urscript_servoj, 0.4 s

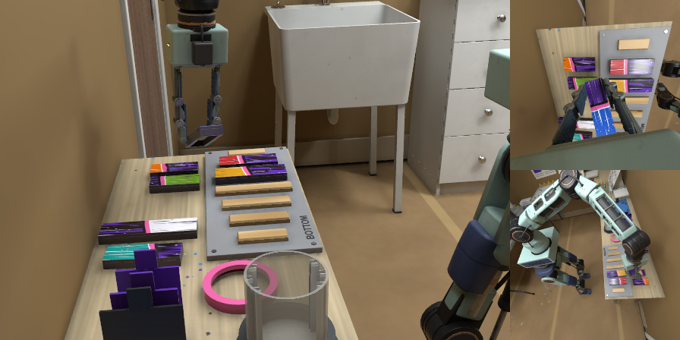R joints -13 70 -65 85 -110 -67 18, 572 -235 103, 7 0 -100, -99 -14 -7, 39. Torso joints 430. Base. Camera 631 745 457, -15 -90 -41, -98 18 -4
servoj([-0.2244, 1.2186, -1.1373, 1.4755, -1.9225, -1.1664, 0.3150])
rq_move(183)
set_torso([0.430])
set_base([0.000, 0.000, 0.0000])

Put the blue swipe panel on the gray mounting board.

servoj([-0.3294, 1.2915, -1.2268, 1.4636, -2.0151, -1.3604, 1.0681])
rq_move(200)
